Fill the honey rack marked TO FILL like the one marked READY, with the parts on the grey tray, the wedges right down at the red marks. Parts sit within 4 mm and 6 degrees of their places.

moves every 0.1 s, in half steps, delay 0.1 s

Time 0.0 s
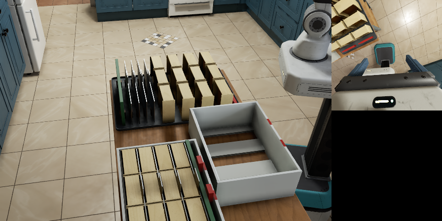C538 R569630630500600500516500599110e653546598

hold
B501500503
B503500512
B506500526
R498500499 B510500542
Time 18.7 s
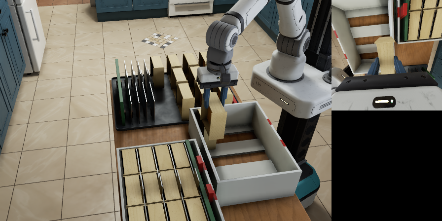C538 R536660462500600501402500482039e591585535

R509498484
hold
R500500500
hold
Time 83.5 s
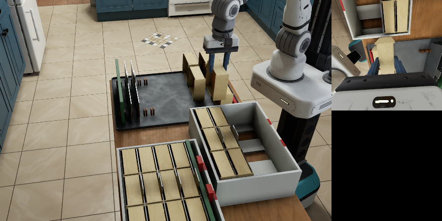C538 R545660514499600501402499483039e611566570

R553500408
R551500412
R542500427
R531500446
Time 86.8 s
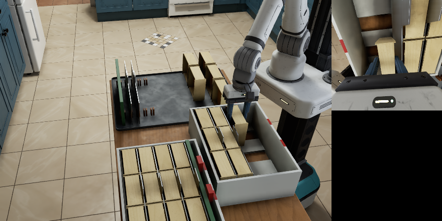C538 R560691488499600500401498483045e603574548

R487462530
R477474556
R467488580
R462496593
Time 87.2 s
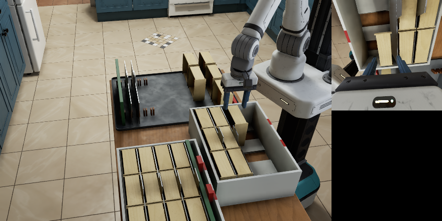C538 R557684495498600499401498483056e606571555

R461498595
R462500593503498499500
R462500593
R462500593
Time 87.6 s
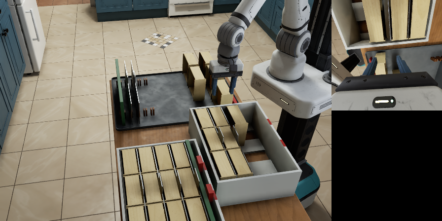C538 R548683515499600499401499483056e606568564

R461500595
R461502595
R460502592
R462500593501500498500
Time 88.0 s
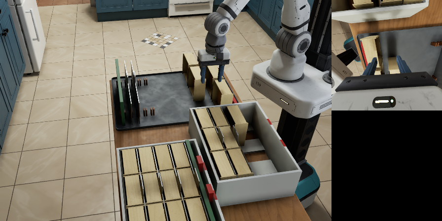C538 R539683536499600500402499483056e605567571

R464500590
R468500574
R476500553
R487500530
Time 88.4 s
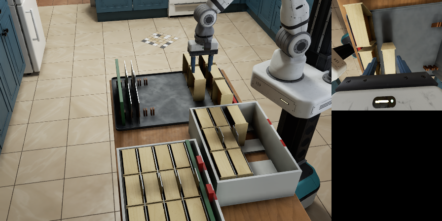C538 R531683554500600499402500483056e602567576

R495500513
hold
R499500502
hold
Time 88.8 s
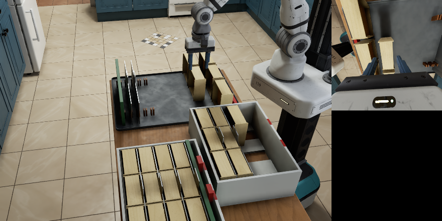C538 R530683559500600500402500483056e601568577

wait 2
R498516503
R498532508
R498540508
R501538503500500500477
